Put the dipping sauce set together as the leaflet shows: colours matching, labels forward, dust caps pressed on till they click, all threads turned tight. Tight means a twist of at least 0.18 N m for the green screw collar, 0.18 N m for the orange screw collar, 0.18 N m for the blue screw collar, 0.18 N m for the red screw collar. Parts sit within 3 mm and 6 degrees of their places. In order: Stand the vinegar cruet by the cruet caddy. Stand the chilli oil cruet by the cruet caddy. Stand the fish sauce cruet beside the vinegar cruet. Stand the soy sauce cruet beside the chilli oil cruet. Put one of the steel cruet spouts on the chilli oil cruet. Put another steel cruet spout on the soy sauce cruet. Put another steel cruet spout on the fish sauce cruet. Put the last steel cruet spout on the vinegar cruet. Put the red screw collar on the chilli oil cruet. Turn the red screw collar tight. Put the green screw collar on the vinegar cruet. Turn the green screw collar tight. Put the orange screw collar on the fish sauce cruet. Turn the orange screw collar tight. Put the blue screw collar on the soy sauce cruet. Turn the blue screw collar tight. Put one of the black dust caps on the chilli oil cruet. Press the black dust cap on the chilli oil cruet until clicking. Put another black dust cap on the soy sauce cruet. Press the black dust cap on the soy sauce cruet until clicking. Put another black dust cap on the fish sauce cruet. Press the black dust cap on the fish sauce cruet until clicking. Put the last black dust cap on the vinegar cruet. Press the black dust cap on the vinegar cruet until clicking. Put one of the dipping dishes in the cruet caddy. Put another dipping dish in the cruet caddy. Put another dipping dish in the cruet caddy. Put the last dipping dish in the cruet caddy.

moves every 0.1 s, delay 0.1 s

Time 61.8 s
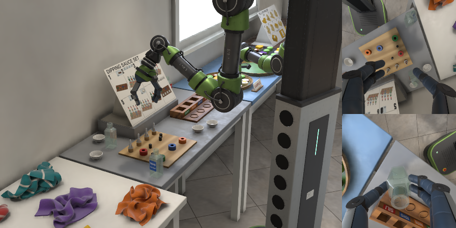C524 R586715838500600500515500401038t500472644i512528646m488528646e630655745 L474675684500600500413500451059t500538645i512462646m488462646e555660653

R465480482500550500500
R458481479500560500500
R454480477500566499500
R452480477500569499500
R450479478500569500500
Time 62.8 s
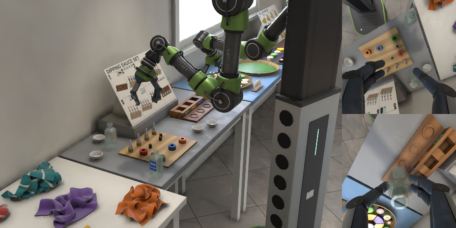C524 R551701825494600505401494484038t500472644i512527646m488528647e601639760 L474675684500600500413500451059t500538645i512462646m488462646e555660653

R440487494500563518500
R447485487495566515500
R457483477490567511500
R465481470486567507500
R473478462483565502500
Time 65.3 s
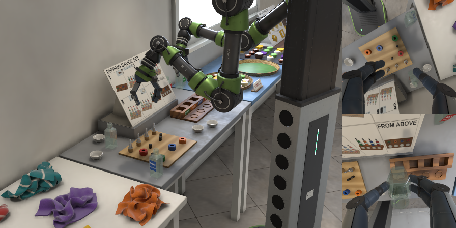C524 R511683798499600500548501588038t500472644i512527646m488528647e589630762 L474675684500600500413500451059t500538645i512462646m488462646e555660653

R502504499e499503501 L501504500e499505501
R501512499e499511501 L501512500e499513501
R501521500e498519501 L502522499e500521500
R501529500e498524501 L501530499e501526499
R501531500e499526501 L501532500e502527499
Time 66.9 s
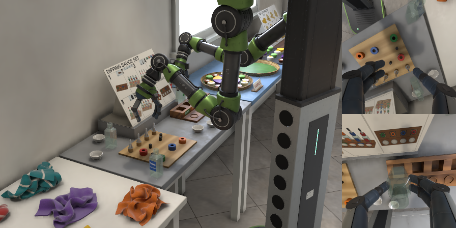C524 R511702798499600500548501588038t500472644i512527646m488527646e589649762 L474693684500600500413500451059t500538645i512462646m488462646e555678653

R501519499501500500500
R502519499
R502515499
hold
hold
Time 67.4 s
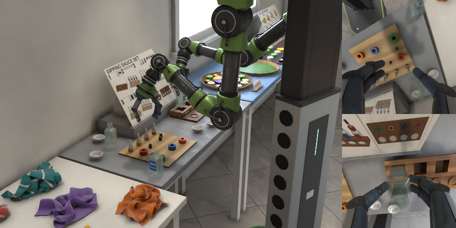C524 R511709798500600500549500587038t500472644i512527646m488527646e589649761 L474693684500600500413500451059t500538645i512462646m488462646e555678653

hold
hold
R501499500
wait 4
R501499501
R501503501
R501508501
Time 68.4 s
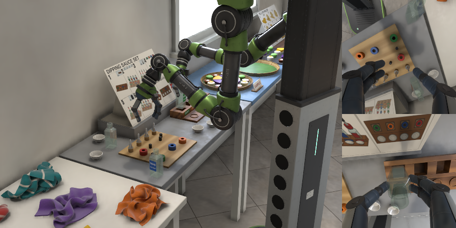C524 R511710798500600500549500587038t500472644i512527646m488527646e589649761 L474693684500600500413500451059t500538645i512462646m488462646e555678653

R502516500
R502522499
R502522499
R501517499
R501509499
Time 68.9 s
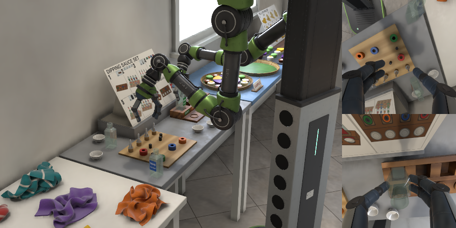C524 R511717798500600500549500587038t500472644i512527646m488527646e588648762 L474693684500600500413500451059t500538645i512462646m488462646e555678653

hold
hold
hold
Rt500509498i500492498m500491498
R501499500t500501500i500500501m500499500
R501494500t500499500i500502500m500502500
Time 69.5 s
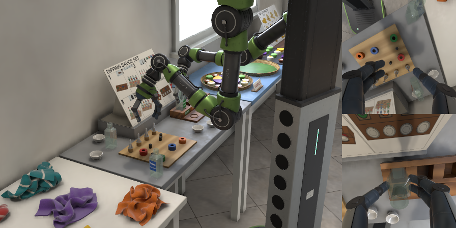C524 R511719798500600500549500587039t500472645i512527646m488527646e588648762 L474693684500600500413500451059t500538645i512462646m488462646e555678653

R502486500t500498500i500503500m500503500
R502472499t500497500i500504500m500504500
R502462499t500493500i500507500m500507500
R504460496t500493500
R507465491i500505500m500505500
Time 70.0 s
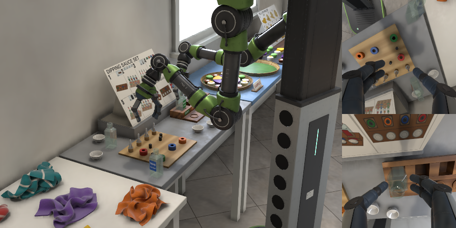C524 R511710798500600501549500587050t500466645i512533647m488533647e589650761 L474693684500600500413500451059t500538645i512462646m488462646e555678653

R517480479
R526494467t500499501
R534505457
R536509455
R530509462
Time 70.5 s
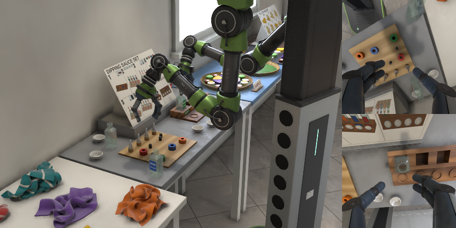C524 R518704789500600501549500587058t500462646i512536647m488537646e597659754 L474694684500600500413500451059t500538645i512462646m488462646e555678653

R521507472
R512504485
hold
hold
hold
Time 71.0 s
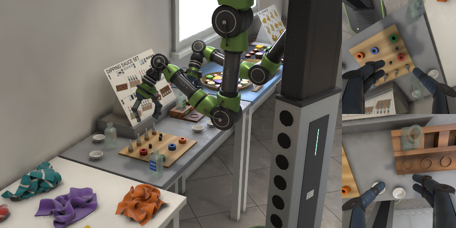C524 R527707779500600501549500587058t500462646i512536647m488537646e606667746 L474693684500600500413500451059t500538645i512462646m488462646e555678653

hold
B500500501
R501499499 B501499507
B502496520
B504494535
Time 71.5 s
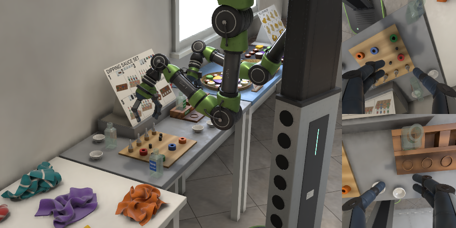C524 R526707778500600500548500588058t500462646i512536647m488537646e605667746 L474693683500600500413500451059t500538645i512462646m488462646e555678653

B506492548
B508490559
B509488568
B509487574
B509487576
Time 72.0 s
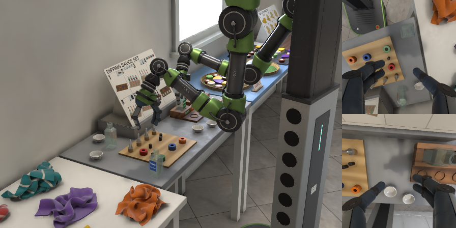C524 R507707764500600500529500596058t500462646i512536647m488537646e589666750 L476694660500600500425500434059t500538645i512462646m488462646e562678647

B510487576
B510488573
B508488567
B507490557
B506492546
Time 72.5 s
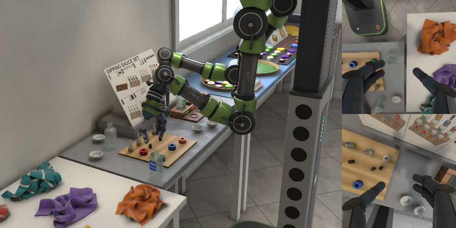C524 R489707744500600500506500600058t500462646i512536647m488537646e575666749 L484694635500600500443500418059t500538645i512462646m488462646e570678643

B504495533
B502497518
hold
hold
hold
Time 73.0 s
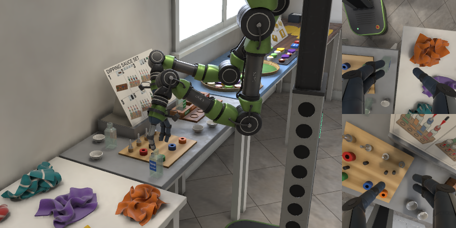C524 R483707734500600500495500600058t500462646i512536647m488537646e568667748 L489693625500600500451500413059t500538645i512462646m488462646e574678642

R504499505500503500500 B500500500
R507498512500506500500
R512496525500513500500
R518493537500520500500
R525491552500528500500
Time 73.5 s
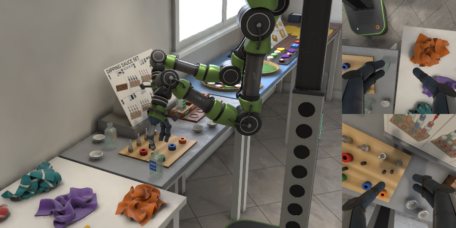C524 R485707737500600500501500600058t500462646i512536647m488537646e570668749 L489694625500600500451500413059t500538645i512462646m488462646e574678642

R531490564500534500500
R535489572500539500500
R536488576500541500500
R535488578500542500500
R533488579501542500500
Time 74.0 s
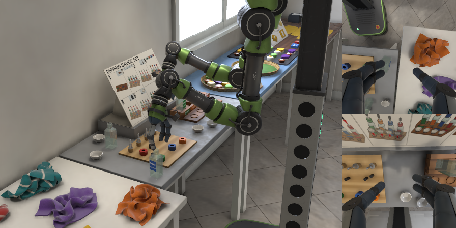C524 R496703763500600500547500588058t500462646i512536647m488537646e583673755 L489693625500600500451500413059t500538645i512462646m488462646e574678642

R531488580501542500500
R528488582501542500500
R525488583501541500500
R522488584501541499500
R519488584501540499500
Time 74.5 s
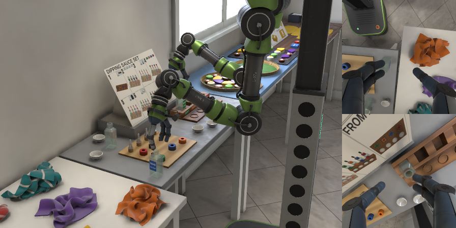C524 R507698796500600499589501546058t500462646i512536647m488537646e590674761 L489693625500600500451500413059t500538645i512462646m488462646e574678642

R516488585501540500500
R514488585501540500500
R511488585501539500500
R503492585501537500500
R493496584501534500500
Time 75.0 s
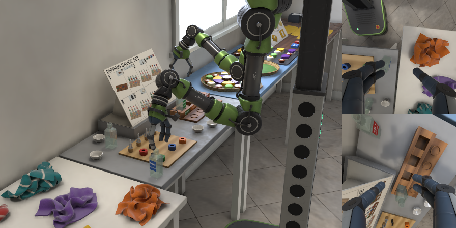C524 R513693831500600499600500490058t500462646i512536647m488537646e586670773 L489693626500600500451500413059t500538645i512462646m488462646e574678642

R477504579501528500500
R464511570502521499500
R455516556502512499500
R454517541502506500500
R462513526
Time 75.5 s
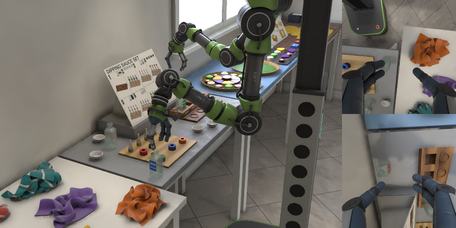C524 R503696862500600498589499454058t500462646i512537647m488537646e574657791 L489693626500600500451500413059t500538645i512462646m488462646e574678642

R473509515
R485504507
hold
hold
hold
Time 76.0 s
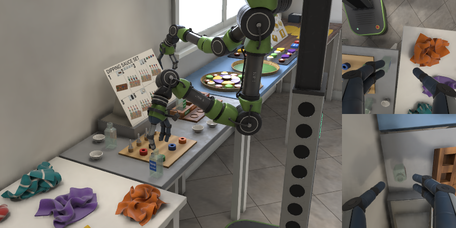C524 R492700870500600500588500452058t500462646i512537647m488537646e566647798 L489693626500600500451500413059t500538645i512462646m488462646e574678642

hold
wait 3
R500498497
hold
hold
R500499499
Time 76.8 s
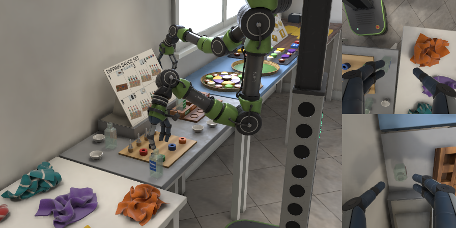C524 R491700870500600500588500452058t500462646i512537647m488537646e566647797 L489693626500600500451500413059t500538645i512462646m488462646e574678642

hold
hold
hold
R501502495500497500500
R501507492500494500500
R502519492500494500500
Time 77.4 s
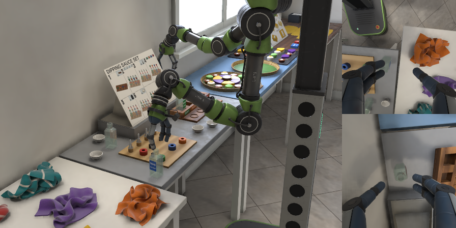C524 R491700869500600500589500454058t500462646i512537647m488537646e566647797 L489693626500600500451500413059t500538645i512462646m488462646e574678642

R502531495
R502544497500498500500
R501549499
R501543499
R501531499501500500500
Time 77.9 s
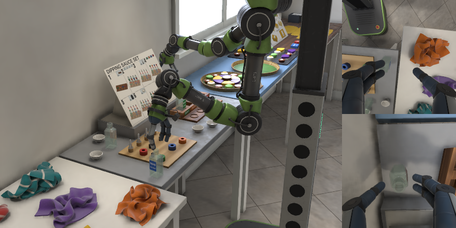C524 R492716868500600499591500458058t500462646i512537647m488537646e566648797 L489693626500600500451500413059t500538645i512462646m488462646e574678642

R501517499
hold
hold
hold
hold
R501499499500498500500t500505500i500495500m500495500
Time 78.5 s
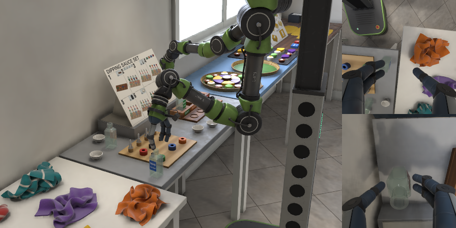C524 R492722868500600500591500458058t500462646i512537647m488537646e565646798 L489693626500600500451500413059t500538645i512462646m488462646e574678642

R501499499500497500500
R501498499t500505500i500495500m500495500
Rt500506500i500495500m500495500
Rt500506500i500495500m500495500
Rt500506500i500495500m500495500
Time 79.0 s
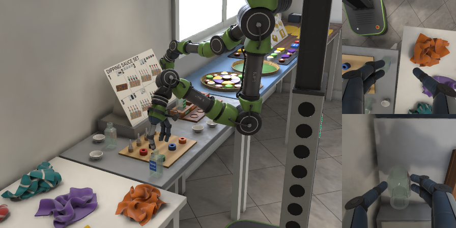C524 R492722868500600500592500461045t500468646i512531647m488531647e565645799 L489693626500600500451500413059t500538645i512462646m488462646e574678642

Rt500506500i500499500m500495500
R501498499t500504499i500497500m500498500
R502494499t500512496i500491498m500492498
R504489497t500518493i500485496m500486496
R513483492t500520493i500483495m500484495
R525478484i500482495m500483495
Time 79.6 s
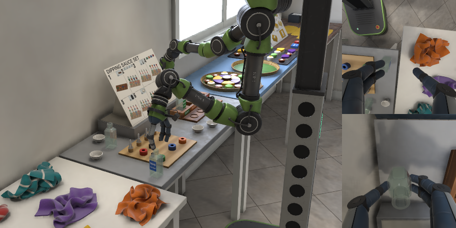C524 R492720867500600500592500461039t500473645i512529647m488529647e565646798 L489693626500600500451500413059t500538645i512462646m488462646e574678642

R540472475
R552468469
R561467466500501500500
R567470466499502500500
R571479470499505499500
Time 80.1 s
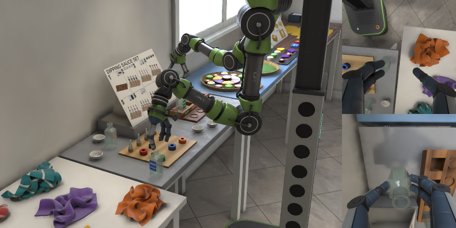C524 R513708856499600501592501460038t500473645i512529647m488528647e584666782 L489693626500600500451500413059t500538645i512462646m488462646e574678642

R571488475499506499500
R563498481499507499500
R551504486
R533510491499504499500
R518513495
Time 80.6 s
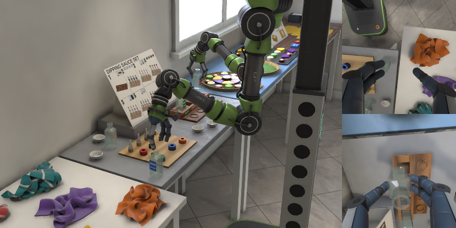C524 R537707849500600500588500453038t500473645i512529647m488528647e597674771 L489693626500600500451500413059t500538645i512462646m488462646e574678642

R507510498
R503506499
hold
hold
hold
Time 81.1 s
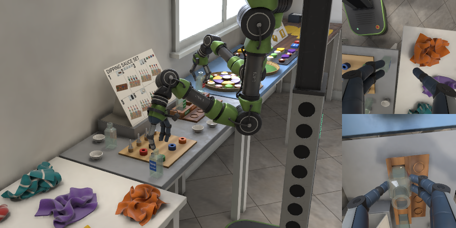C524 R539710849501600500588499452038t500473645i512529647m488528647e599674769 L489693626500600500451500413059t500538645i512462646m488462646e574678642

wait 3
R501499501500499500500
R501503501
R501508500
R501517499
R501523499
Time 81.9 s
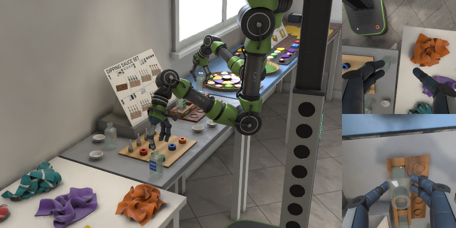C524 R539712849501600500588499453038t500473645i512529647m488528647e599674769 L489693626500600500451500413059t500538645i512462646m488462646e574678642

R501522499501500501500
R501517499
hold
hold
hold
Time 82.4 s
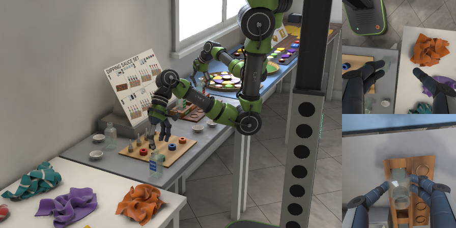C524 R539719849500600500588500453038t500473645i512529647m488528647e600675768 L489693626500600500451500413059t500538645i512462646m488462646e574678642

hold
hold
R500500500
hold
hold
R501500500
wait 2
Rt500509498i500491498m500491498
R501499500500499500500t500501500i500500501m500500501
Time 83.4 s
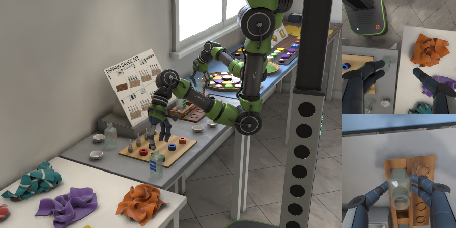C524 R539719849500600500588500453038t500473645i512529647m488528646e599675768 L489693626500600500451500413059t500538645i512462646m488462646e574678642

R501494500t500499500i500502500m500502500
R501486500t500498500i500503500m500503500
R501474500t500497499i500503499m500503499
R501463499t500491500i500507500m500507500
R505459497i500505500m500506500
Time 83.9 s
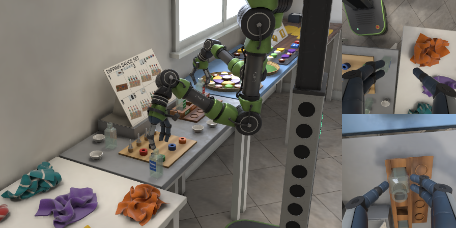C524 R539714850500600500589500454045t500469645i512532647m488532647e599674769 L489693626500600500451500413059t500538645i512462646m488462646e574678642

R511460495i500504500
R526470490
R540481484
R551490480
R553493479
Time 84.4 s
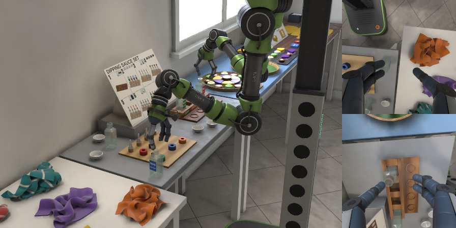C524 R548701847500600500588500453058t500462645i512537647m488537647e601675768 L489693626500600500451500413059t500538645i512462646m488462646e574678642

R544495482
R531496487
R517498493
hold
hold
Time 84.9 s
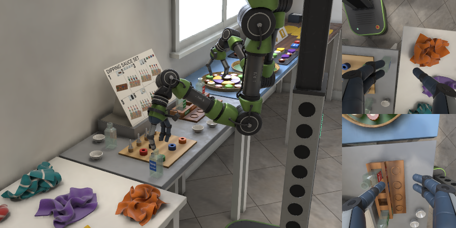C524 R562700841500600500589500453058t500462645i512537647m488537647e608677759 L489693626500600500451500413059t500538645i512462646m488462646e574678642

R501499500500501500500
hold
hold
hold
B500502505
B499507517
